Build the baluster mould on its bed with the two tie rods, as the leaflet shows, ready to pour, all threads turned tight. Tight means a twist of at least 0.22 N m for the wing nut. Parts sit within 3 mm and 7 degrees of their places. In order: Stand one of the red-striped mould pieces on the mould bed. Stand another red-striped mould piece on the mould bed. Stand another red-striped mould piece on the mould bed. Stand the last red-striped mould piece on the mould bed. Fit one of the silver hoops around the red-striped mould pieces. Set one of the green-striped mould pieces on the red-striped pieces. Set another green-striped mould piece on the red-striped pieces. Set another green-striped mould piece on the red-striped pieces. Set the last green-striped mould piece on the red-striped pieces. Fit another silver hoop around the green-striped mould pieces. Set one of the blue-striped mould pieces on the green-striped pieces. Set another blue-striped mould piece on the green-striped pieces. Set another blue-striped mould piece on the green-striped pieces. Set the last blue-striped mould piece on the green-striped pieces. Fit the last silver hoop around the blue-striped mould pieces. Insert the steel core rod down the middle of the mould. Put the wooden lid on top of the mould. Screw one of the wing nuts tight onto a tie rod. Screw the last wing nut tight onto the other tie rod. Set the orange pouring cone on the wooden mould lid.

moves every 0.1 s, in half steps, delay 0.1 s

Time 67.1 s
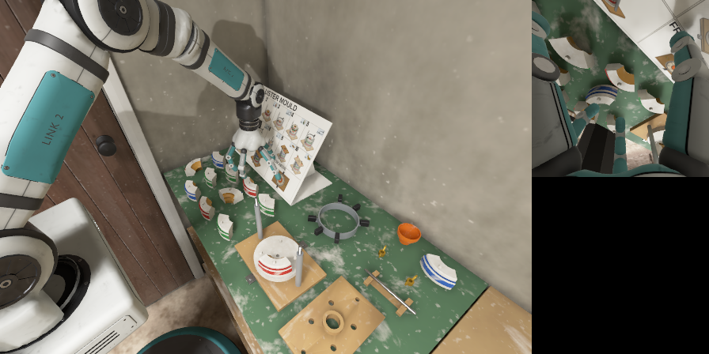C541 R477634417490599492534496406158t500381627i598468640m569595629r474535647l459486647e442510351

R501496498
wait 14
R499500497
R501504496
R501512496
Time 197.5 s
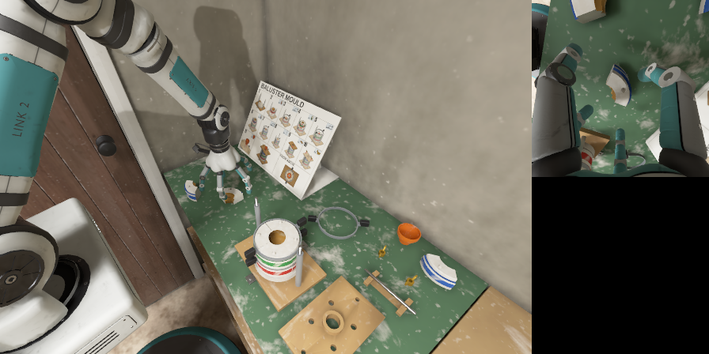C541 R460642406501600504599499517158t500410646i549484647m555577643r455563648l448483648e432500345

Ri492503500m492489504r498503500l509503500
Rt500499500i494502500m492489504r498503500l509503500
Rt500498500m492489503r498503500l509503500
Rt500498500m492489503r497503500l509503499
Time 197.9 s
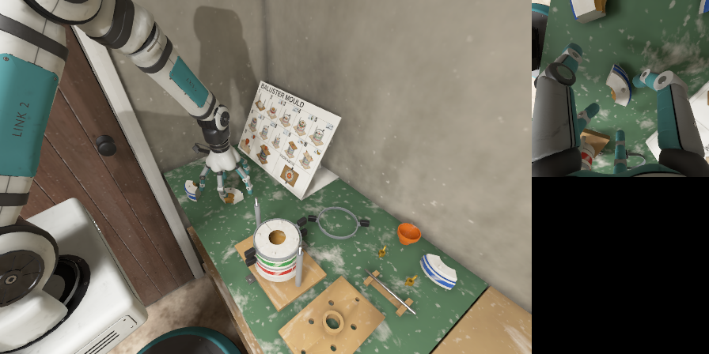C541 R460642406501600504599499517151t500410646i540487647m546564648r452567648l459487648e432500345

Rt500498500m492489502r497504499l509503499
Rm492489502r497504499l509503499
Rt500499500m492489501l507502499
Rm492489500
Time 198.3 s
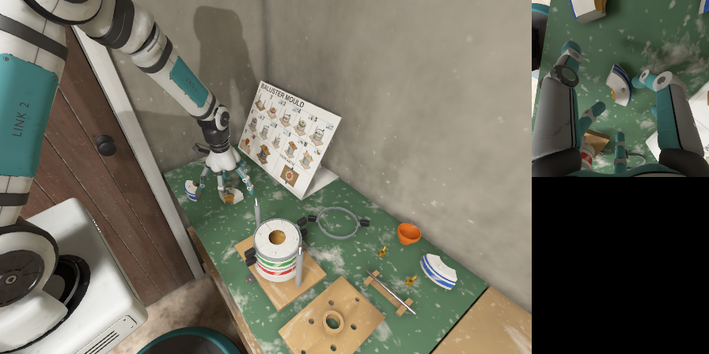C541 R460642406501600504599499517146t500407646i539487647m536551651r448571647l469490647e432500345

Rt500499499m493490499
R499496497m495492499
Rm496494499
Rt500499500m497496498l501500500
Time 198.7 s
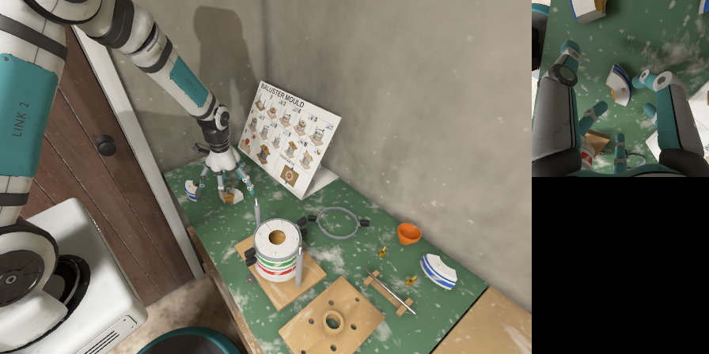C541 R460642406501600504599499517138t500406646i539487647m528539650r447572647l472491647e432500345

Rm497497498
Rm498497498
Rm498497498
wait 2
R501504498
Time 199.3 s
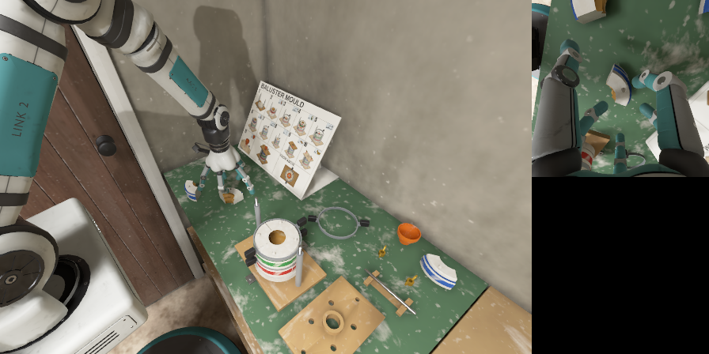C541 R460642406501600504599499517134t500405646i539487647m524533647r447572647l473491647e432500345

R498510499
R498524499500498500500
R498536499
R499544497
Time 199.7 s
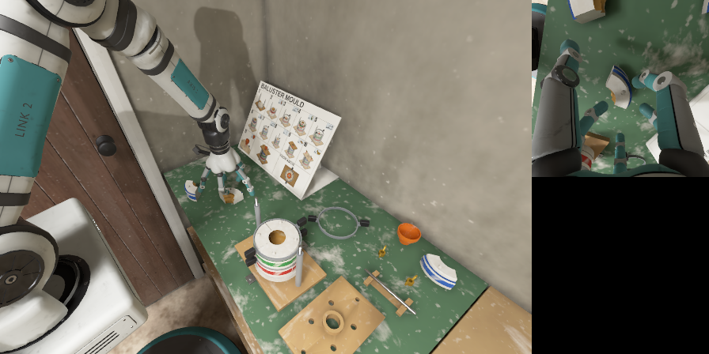C541 R460644407501600503599499517134t500405646i539487647m524533646r447572647l473491647e433502347

R499542497
R499530497
R499516497
R501506498
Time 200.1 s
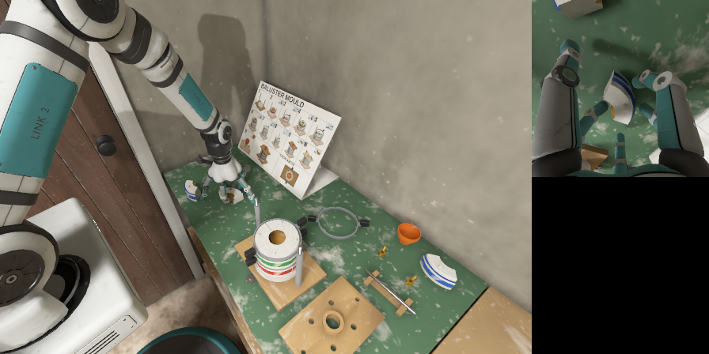C541 R459653407501600503598499517134t500405646i539487647m524533646r447572647l473491647e435507351

hold
R499498497
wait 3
Ri493502501m496495501l505502501
hold
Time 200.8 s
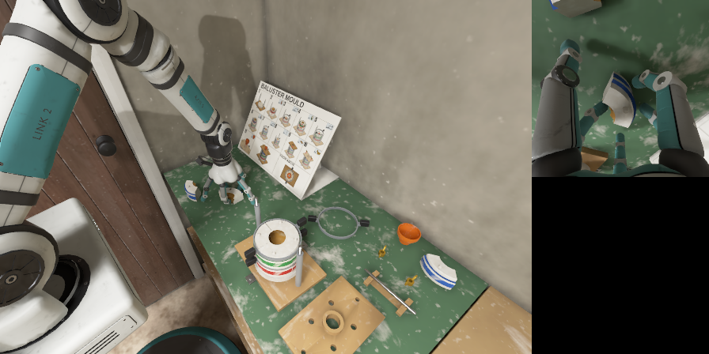C541 R459654407501600503598499517134t500405646i539487647m524533646r447572647l473491647e435508352

Ri493502500m496494500l505502501
Ri494502499m496495499l505502500
Rl506502500
Rl506502499
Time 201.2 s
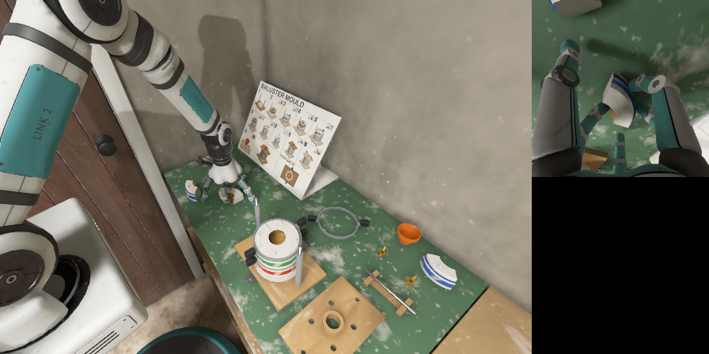C541 R459654407501600503598499517129t500405646i532489647m519527647r447572647l478493648e435508352

Ri496502499m499497500l507502499
Ri494502499m498496500l507502498
Ri492502498m497494499l508502498
Ri490503497m495493498l508502497
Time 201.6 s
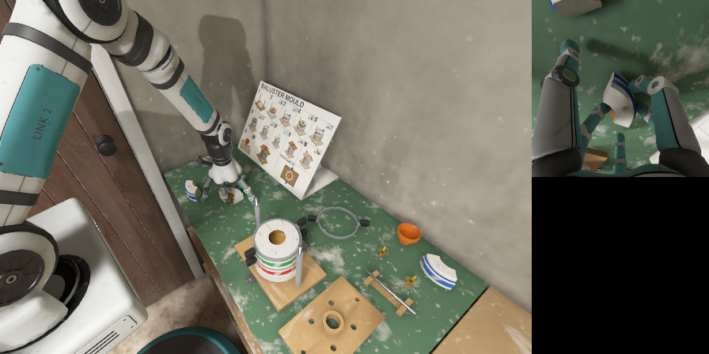C541 R459654407501600503598499517128t500405646i531490647m519526648r447572647l481494649e435508352

Ri489503496m494493497
Ri489503496
R499498497
R501492496
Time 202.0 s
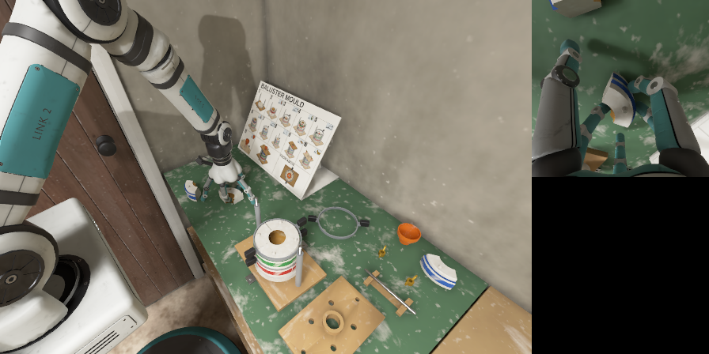C541 R459654407501600503598499517128t500405646i530490647m518525647r447572647l481494649e435507352

R501480496
R504450493
R510420488
R526402464499502502500
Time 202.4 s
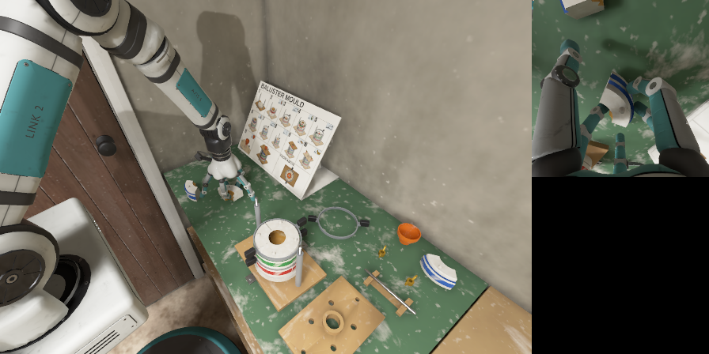C541 R460647406501600503598499517126t500405646i527490647m517524647r447572647l479493650e434504349

R545398443
R557402428497502501500
R562406421496502499500
R564408418496502499500
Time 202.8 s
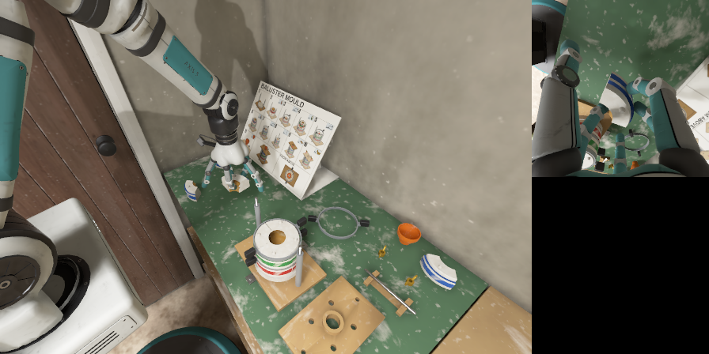C541 R470626394500600503599499516126t500405646i527491646m517524647r447572647l479493650e432492334

R565410416497502501500
R570416412497504501500
R572426409494504501500
R575450404
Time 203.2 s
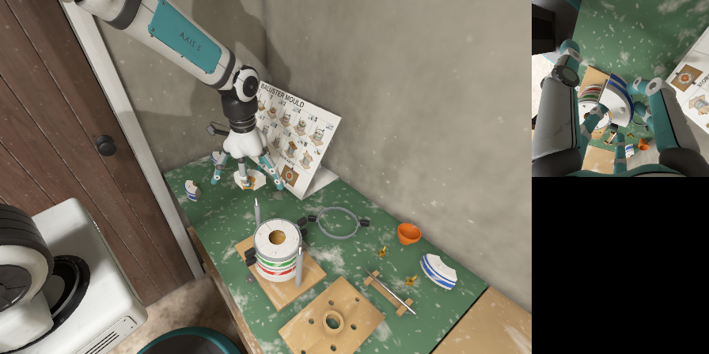C541 R484608376500600501599500514126t500405646i527491646m517524647r447572647l479493650e430484317

R577480405496502499500
R566516419496504499500
R548546438
R527570463
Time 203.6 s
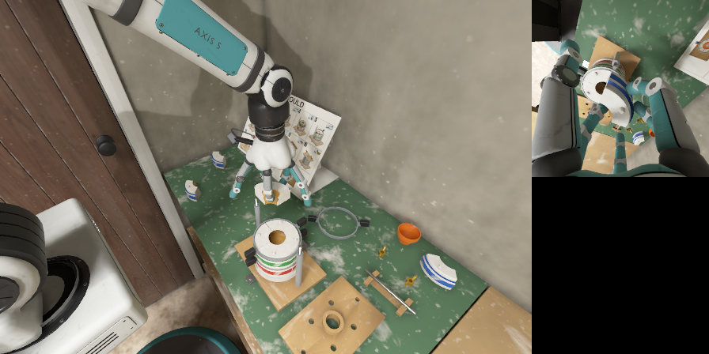C541 R498607358499600499599501512126t500405646i527491646m517524647r447572647l479493650e432483310

R511576483
R501556496498500499500
R498530499
R498510499
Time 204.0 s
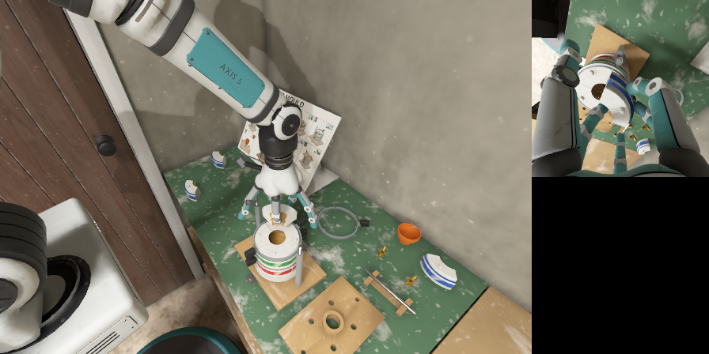C541 R501620355499600497599501512126t500405646i527491646m517524647r447572647l479493650e440487314

R499502497
hold
hold
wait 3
R498502499496504499500
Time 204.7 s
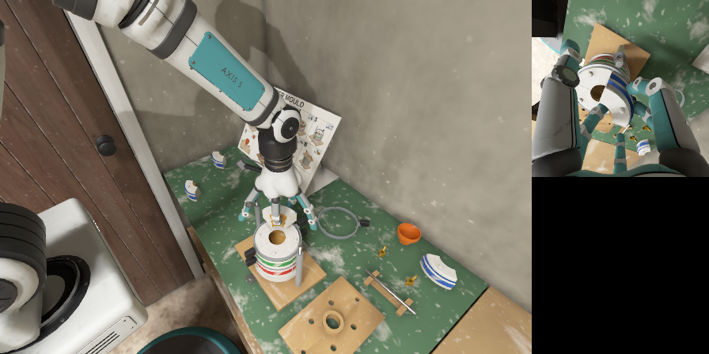C541 R501621355500600497599501512126t500405646i527491646m517524647r447572647l479493650e441488315

R500506500489506498500
R500508500
R500508500
R498510496
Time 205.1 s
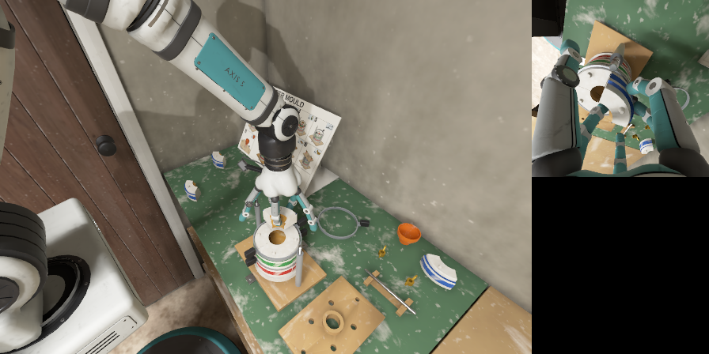C541 R501623355500600493600500509126t500405646i527491646m517524647r447572647l479493650e442489317

R499510497
R499508497
R499506497
hold
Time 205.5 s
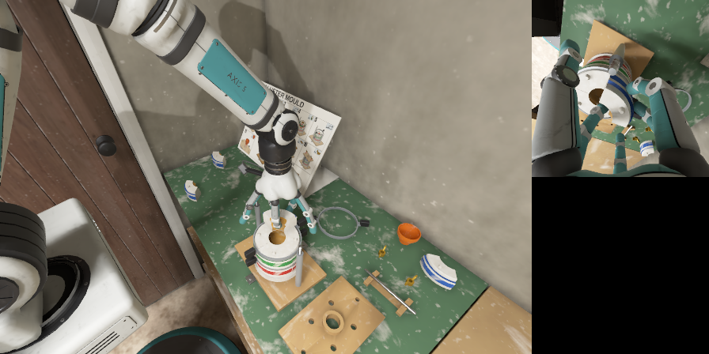C541 R501625355500600493600500509126t500405646i527491646m517524647r447572647l479493650e443490318

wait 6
R498500499
hold
hold
Ri506498499m504506500l497499500
Ri505498499m503504499l496499500
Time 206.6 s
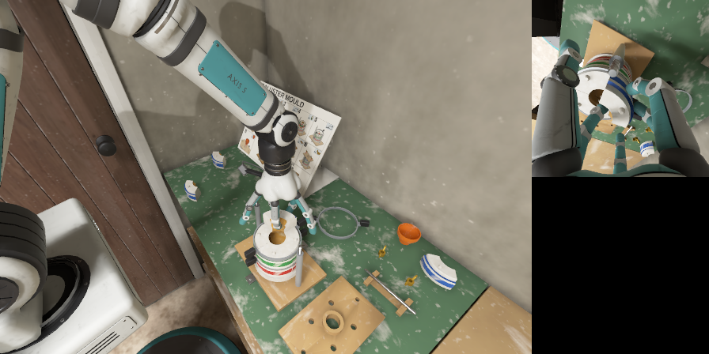C541 R501626355500600493600500509126t500405646i527491646m516524647r447572647l478494650e443490318

Ri505498499m503504499l495498500
Ri507498500m505506500
Ri508498501l499499499
Rl498499499
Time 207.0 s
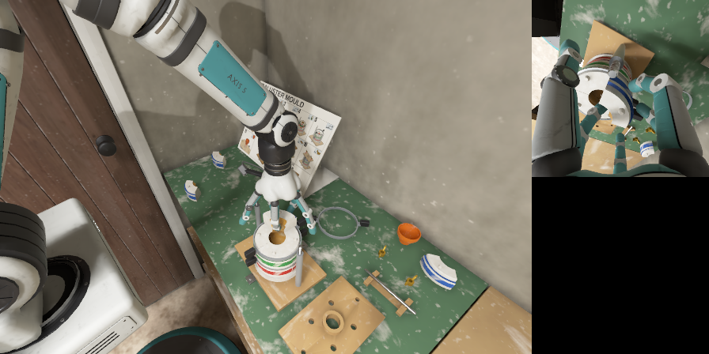C541 R501626355500600493600500509131t500405646i534489645m521530646r447572647l473492650e443490318

Rl498499499
Rl498499499
Ri501500501l499499498
Rl500500498
Rl501500498
hold
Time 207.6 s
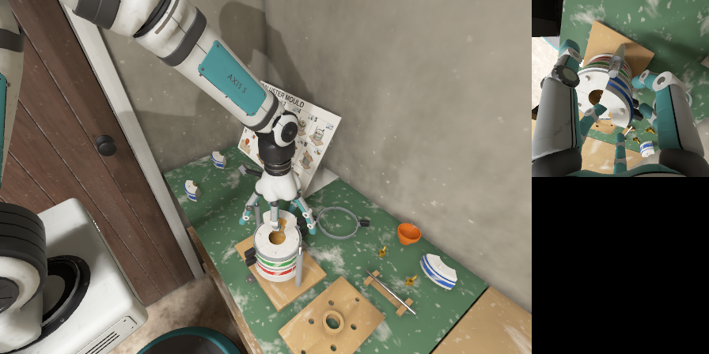C541 R501626355500600493600500509133t500405646i539487647m523533646r447572647l473491647e443490318

R499496497
R499488497
R496476499
R488450507500492500500
R475428517500480500500
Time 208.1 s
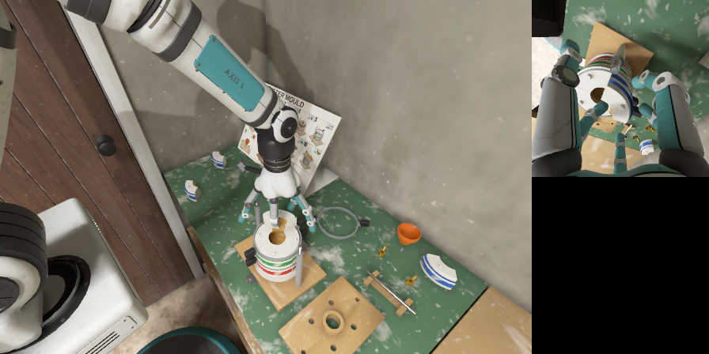C541 R500622355500600493600500510133t500405646i539487647m523533646r447572647l473491646e442489317

R451428535502458501500
R430446552503436502500
R415470564503424502500
R410490568503420502500
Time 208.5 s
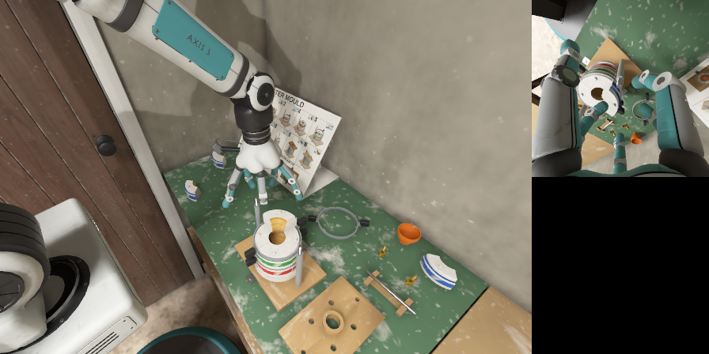C541 R489609364502600495590500545133t500405646i539487647m523533646r447572647l473491646e431484313

R410498568503420502500
R411498566503420502500
R410498568504420505500
R410500568504420505500
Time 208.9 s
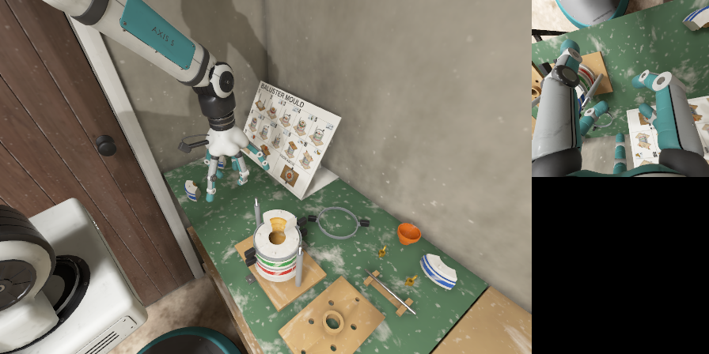C541 R470609380504600498549500587133t500405646i539487647m523533646r447572647l473491646e424482314

R410506568502420504500
R411516566501420506500
R412544564501420506500
R415570564501422506500
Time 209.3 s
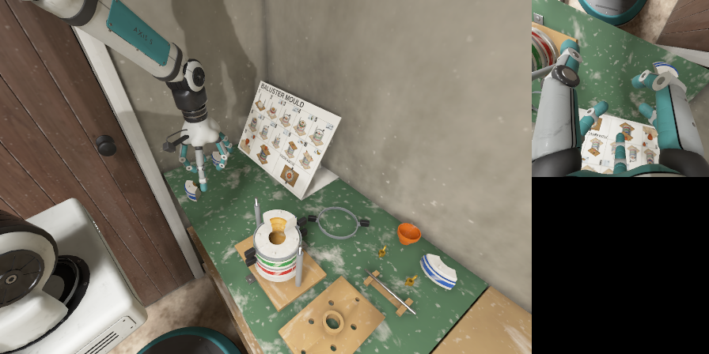C541 R450612395501600500491500600133t500405646i539487647m523533646r447572647l473491646e420484320

R418588563501426506500
R422594561499430504500
R426594554499432504500
R432586549501438503500
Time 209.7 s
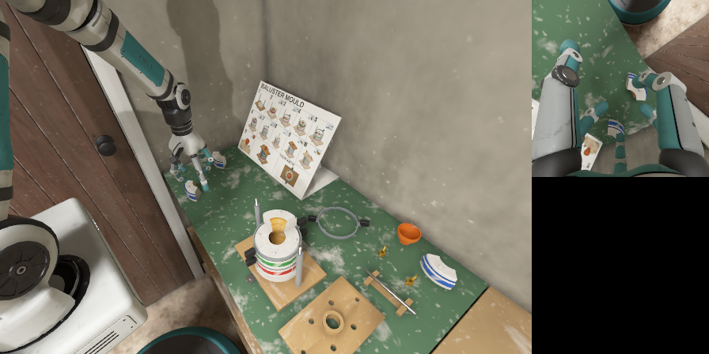C541 R432630408498600498440500580133t500405646i539487647m523533646r447572647l473491646e419492338

R452560533501456503500
R475532517501476503500
R492510504
R499502502
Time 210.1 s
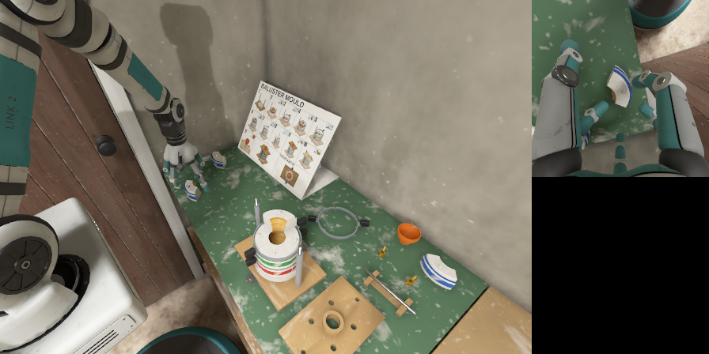C541 R423642415497600497420499560133t500405646i539487647m523533646r447572647l473491646e416501351

hold
hold
R501498496
hold
hold
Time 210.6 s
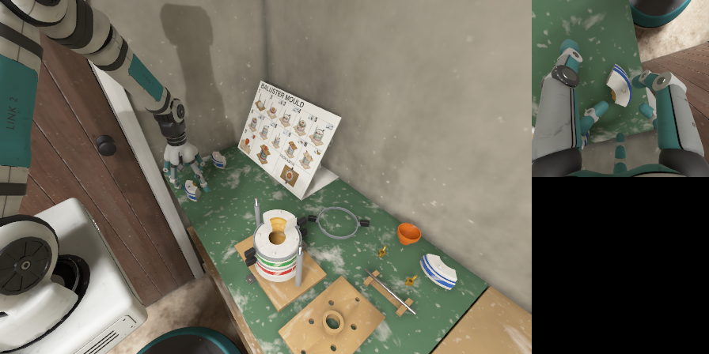C541 R423642415497600498420499561133t500405646i539487647m523533646r447572647l473491646e416501351

hold
hold
hold
R501496498
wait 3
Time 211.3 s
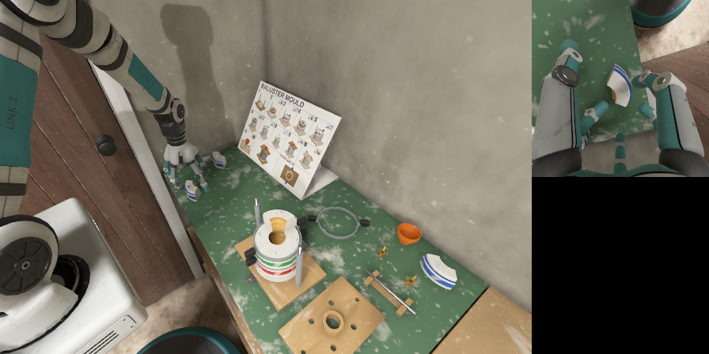C541 R424642415497600498421499561133t500405646i539487647m523533646r447572647l473491646e416501351

R499504497
R499512497
R501524498
R501536498
R501544498
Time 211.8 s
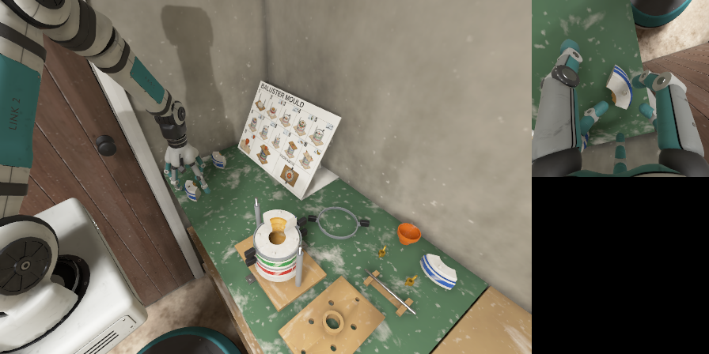C541 R424645415497600498421499561133t500405646i539487647m523533646r447572647l473491646e416503353

R499542497
R499528497
R499516497
hold
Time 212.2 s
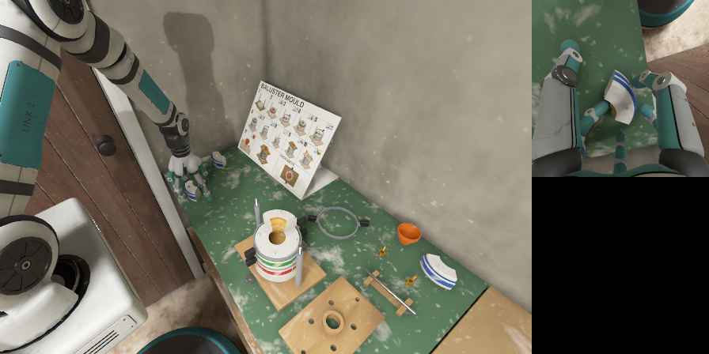C541 R424653416497600497421499561133t500405646i539487647m523533646r447572647l473491646e417508358

hold
hold
Ri493502500m496494501l505502501
hold
